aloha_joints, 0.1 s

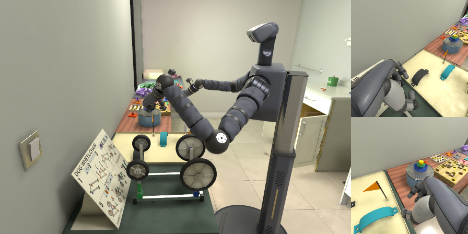R joints 46 52 -51 109 38 -59 87, 606 -200 1031, 23 52 -82, 91 -41 0, 17, tips 15 25 124, 15 69 126, 7 43 74, -10 40 66, -21 39 60. L joints 31 56 3 106 82 -87 27, 511 331 1170, -5 -50 -86, -100 9 0, 19, tips 17 -23 106, 17 -70 108, 6 -44 75, -10 -41 66, -22 -39 60. Torso joints 779. Base. Camera 55 1298 1523, 33 -88 -35, -94 -35 1
[0.544, 0.977, 0.045, 1.853, 1.435, -1.527, 0.477, 0.20, 0.017, -0.023, 0.106, 0.017, -0.070, 0.108, 0.006, -0.044, 0.075, -0.010, -0.041, 0.066, -0.022, -0.039, 0.060, 0.802, 0.913, -0.885, 1.904, 0.667, -1.029, 1.523, 0.17, 0.015, 0.025, 0.124, 0.015, 0.069, 0.126, 0.007, 0.043, 0.074, -0.010, 0.040, 0.066, -0.021, 0.039, 0.060, 0.779, 0.000, 0.000, 0.000]

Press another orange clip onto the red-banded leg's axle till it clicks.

[0.545, 0.977, 0.045, 1.854, 1.435, -1.527, 0.478, 0.20, 0.017, -0.024, 0.106, 0.017, -0.071, 0.108, 0.006, -0.044, 0.075, -0.010, -0.041, 0.066, -0.022, -0.039, 0.060, 0.714, 0.905, -0.875, 1.969, 0.499, -1.089, 1.698, 0.16, 0.014, 0.025, 0.124, 0.015, 0.069, 0.126, 0.007, 0.043, 0.074, -0.010, 0.040, 0.066, -0.022, 0.039, 0.060, 0.779, 0.000, 0.000, 0.000]
